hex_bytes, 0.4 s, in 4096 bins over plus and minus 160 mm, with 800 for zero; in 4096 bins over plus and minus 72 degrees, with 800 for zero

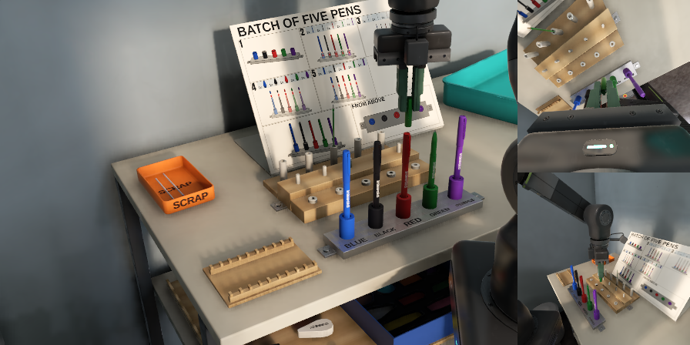R 220 372 907, 0 100 -1, 100 0 -2, 10. Camera 550, -3 47 88, 100 7 0

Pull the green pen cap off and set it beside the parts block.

B106519EE806803B28FFF
